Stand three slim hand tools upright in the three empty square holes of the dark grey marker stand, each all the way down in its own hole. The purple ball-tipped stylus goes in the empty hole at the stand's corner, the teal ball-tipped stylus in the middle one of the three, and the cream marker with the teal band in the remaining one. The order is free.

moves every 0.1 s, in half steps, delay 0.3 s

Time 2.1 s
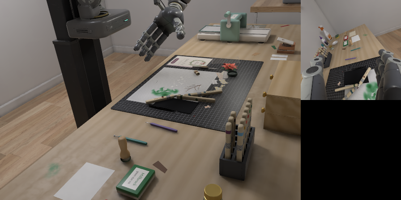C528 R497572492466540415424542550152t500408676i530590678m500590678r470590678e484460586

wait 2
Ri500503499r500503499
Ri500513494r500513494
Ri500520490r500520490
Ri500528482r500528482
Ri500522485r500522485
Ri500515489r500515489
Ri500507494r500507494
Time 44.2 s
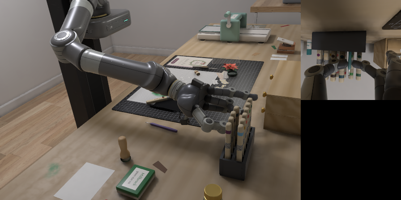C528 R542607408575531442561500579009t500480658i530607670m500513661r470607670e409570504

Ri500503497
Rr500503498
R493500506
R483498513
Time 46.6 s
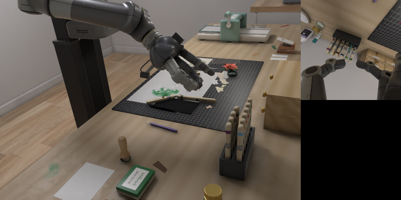C528 R520586425561564453528538588027t500474658i530624657m500524661r470625657e392522503

R500500500437436547500e521456507
R501500502437434547500
R501500502442438544500
R501500502457454533500e541438513
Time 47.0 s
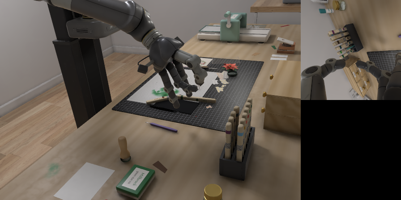C528 R520586425561564453467574559027t500474658i530624657m500524661r470625657e396511504

R501502502473470522500e569412524
R500500500478478517500e591402534
R499498498479480514500e598414538
R498496501482480516500e571444530
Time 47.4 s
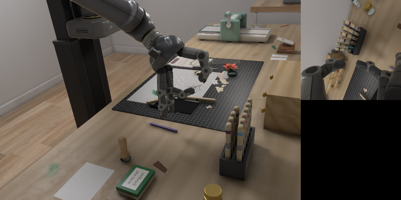C528 R520586425561564454429570503027t500474658i530624657m500524661r470625657e403500506

R498496501482480516500e531476514
R496502501474474520500
R500502500464462527500
R500502500457456533500
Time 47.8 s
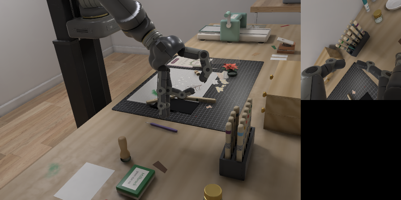C528 R520585425561564453422559480027t500474658i530624657m500524661r470625657e421483512

R503500503454452534500
R499500502452450535500
R487510506462456536500
R459532524489476534500
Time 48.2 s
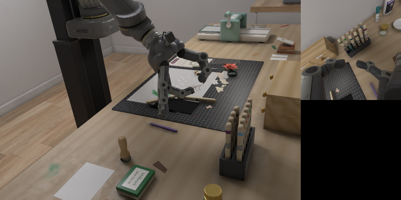C528 R520586425561564454422539451027t500474658i530624657m500524661r470625657e420483512

R437548541511494532500
R425550542518502532500
R422552541520502532500e590466545
R422554541520502534500e581482537
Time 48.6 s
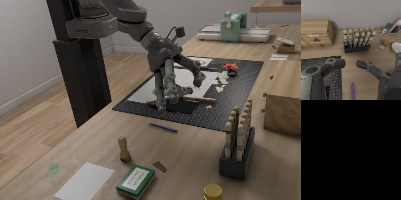C528 R516589428557569456440499420027t500474658i530624657m500524661r470625657e424480514

R421556544520502534500e582492531
R425554542518502534500e578500525
R437548535517502529500
R466534518509502518500
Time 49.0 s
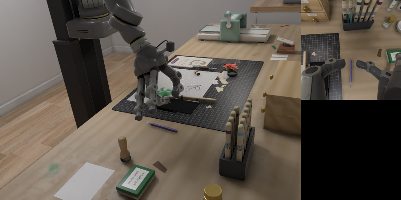C528 R499602437539586467440496420027t500474658i530624657m500524661r470625657e441472523

R489520505504502507500
R501510504
hold
hold
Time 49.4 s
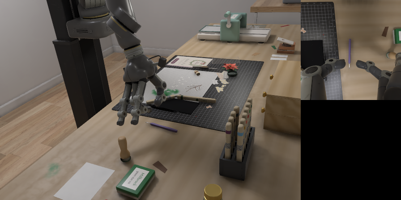C528 R486611445522595476441493420027t500474658i530624657m500524661r470625657e452473525

R501520498
R500540494
R500548494
R501544496
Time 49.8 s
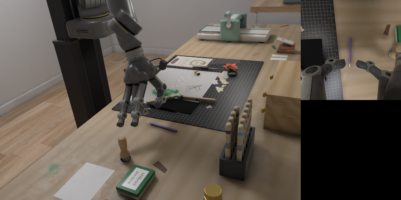C528 R486613445521595477440493420027t500474658i530624657m500524661r470625657e453474525

R499538498
R499532498
R500522500
R501512502500498500500
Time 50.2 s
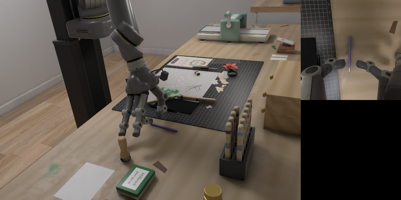C528 R486622444521595477440494420027t500474658i530624657m500524661r470625657e454480520

R501504502
R500502500
hold
hold
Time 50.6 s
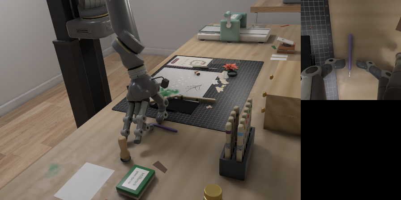C528 R486627444521595477441494420027t500474658i530624657m500524661r470625657e454484518

Rt500504500m500494499
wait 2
Rt500503501m500495500
Rm500495500
Rt500503500m500495500
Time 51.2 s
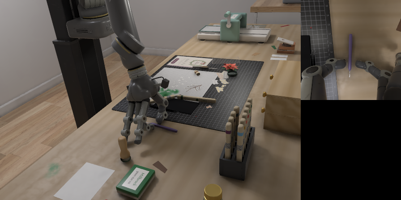C528 R486627444521595477441494420022t500476657i530624657m500521660r470625657e453484518

Rt500504500m500495500
Rt500504500m500495500
Rt500504500m500495500
Rt500504500m500495500
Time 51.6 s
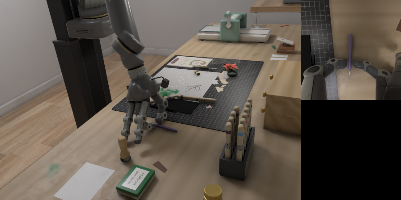C528 R486627444521595477441494420013t500478658i530624657m500515660r470625657e453484518

Rt500504500m500496500
Rt500499500m500499500
Rt500501499i500499501m500497498r500499501
Ri500494505m500495497r500496504
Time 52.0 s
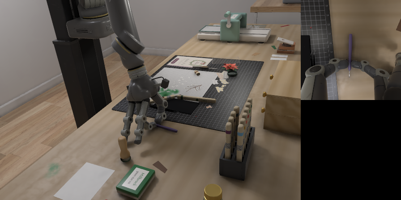C528 R486627444521595477441494420004t500483658i530624657m500510660r470625657e454484518

R500498500t500502499i500493506m500496497r500494505
R500494500t500503499i500492506m500495498r500494505
R500488500i500492506r500495504
R500486500t500504499i500492506m500495498r500493505
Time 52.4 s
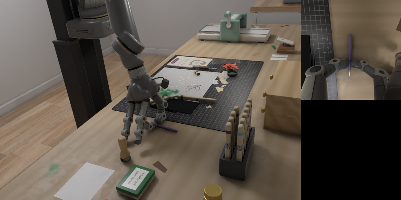C528 R486627444521595477441494420002t500483657i530623658m500509660r470624658e454484518

R500488500t500503499i500492505m500496498r500492506
R500488500i500492505r500493505
R504476499r500494504
R507456496r500497502
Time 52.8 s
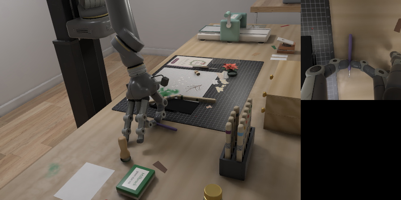C528 R486626444521595477441493420002t500483658i530615665m500508660r470618663e453482519

R511442495r500498501
R513438494
R521442488496498495500
R538448479491494482500r500498501
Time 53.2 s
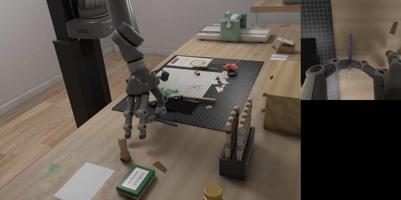C528 R487620443521595477441493420002t500483658i530606670m500508660r470609669e454479521

R547452474488492474500
R550452471487490470500
R552452472487490470500t500503498i500498501m500495497r500497502
R552452470487490470500t500504498i500495503m500494497r500494503
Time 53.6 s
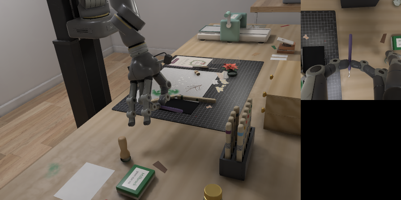C528 R491608441525594475442494419002t500483658i530606670m500508660r470608670e451473525

R552452470487490468500i500493504r500493504e406524463
R552452470487490468500t500505497i500493504m500493496r500494503e397538459
R552452470487490468500i500494503m500492495r500494503e398552457
R554452472487490468500e400566456
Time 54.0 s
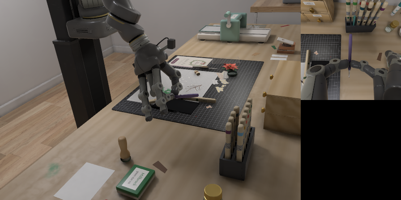C528 R504596434547582468447497415002t500483658i530604671m500508660r470604672e437473521

R540460474488492474500t500506497i500497501m500491495r500496502e421562464
R516480485e455538482
hold
Rt500505497m500493496
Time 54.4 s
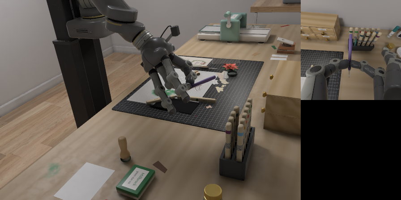C528 R516586428566567465454500411001t500483658i530597675m500508660r470597675e417483513

Rt500503498m500495497
Ri500505498m500496498r500505498
R500498500505504496500i500507497r500507496
R500498500531528485500i500508496r500508496
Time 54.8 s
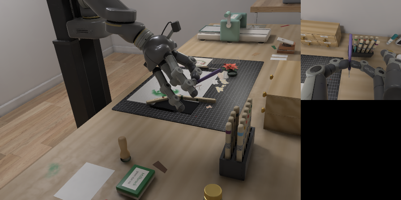C528 R519583426570562465455500411001t500484658i530595676m500508660r470595676e412487510

R500500500558552471500i500506497r500506496
R501500502569560466500i500503498m500495497r500503498
R501500502571562465500t500504498i500499500m500494497r500499500
R500500500572562467500i500495502m500493497r500496502
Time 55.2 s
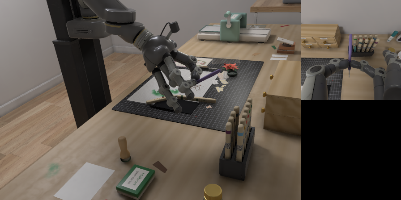C528 R518583426570562465447511416002t500484658i530601673m500508660r470601673e413487511

R502500499574562466500t500505497i500494503m500492496r500494503
R499498498571562465500i500495503r500494503
R500498500571564465500t500506497i500496502m500491495
R498500501572564467500i500497502r500497502e521490507
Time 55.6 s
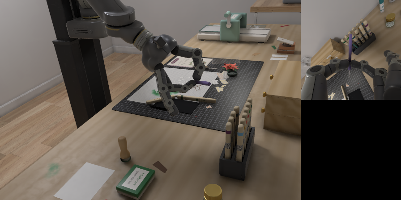C528 R518583426570562465429562467001t500484658i530602673m500508660r470602672e418483512

R502500501572562467500
R500500500571562465500
R500500500571562465500
R500500500572562467500
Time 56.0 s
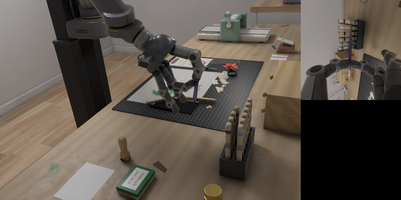C528 R518583426570562465451578539001t500484658i530596675m500508660r470597675e423481514

R500500500570560467500
R500500500570560467500
R500500500567558466500e504498501
R511502495542542471500
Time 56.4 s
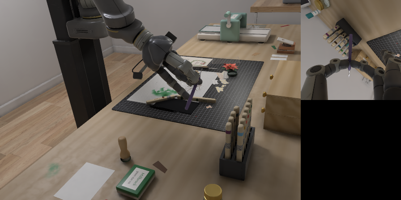C528 R519583426570562465501549587001t500484658i530595676m500508660r470595676e428479515

R522508490510522478500
R530510489493510483500e479534477
R532508489489508484500e492532479
R534508488489510482500e503532480
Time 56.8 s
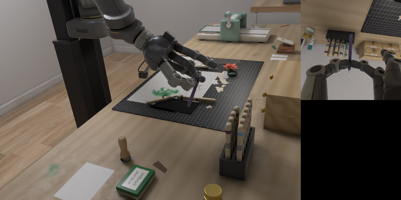C528 R520583425571560464544502590001t500484658i530595676m500508660r470595676e429479515

R532510487489510482500e512532482
R535512486488510481500
R544512481485514475500
R548516478485516475500
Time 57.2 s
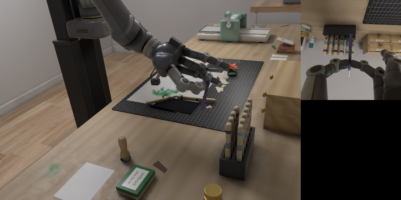C528 R527585423575548455552500586001t500484658i530595676m500508660r470595676e427486510

R539520483489510484500
R532518487
R528516488
R524518489t500504498i500499500m500494497r500499500
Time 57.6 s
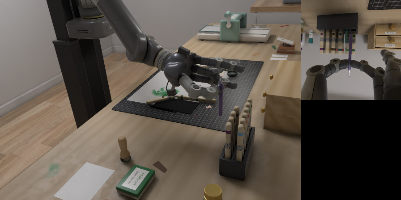C528 R536588418577531444559499580001t500484658i530595676m500508660r470595676e434496506

R515512494t500503499i500503498m500496498r500503499
Ri500506497r500506497
Rt500503498i500508496r500508496
Ri500507496r500507496
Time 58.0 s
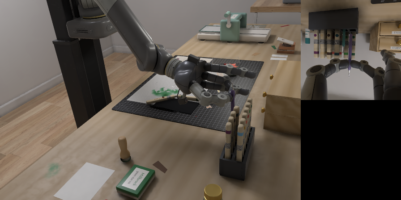C528 R541591415577528442560499580001t500484658i530595676m500508660r470595676e439503504

R502500499
R508506498502502501500
R512512497i500503499r500502499
R510516497502500501500
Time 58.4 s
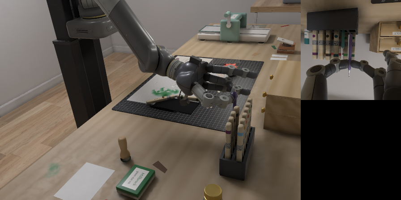C528 R543592415577528442560499580001t500484658i530601673m500508661r470601673e439503504

R504516499
R500516500
R501518502
R500526500500502500500
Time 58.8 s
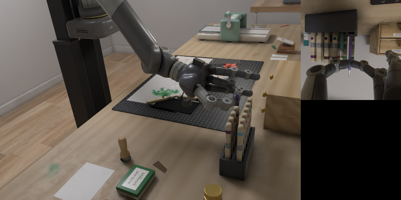C528 R544595414576529442561499579001t500484658i530606671m500508661r470605671e441505504

R500534500502504501500
R500536500503506503500
R500534500
R501528502501502502500
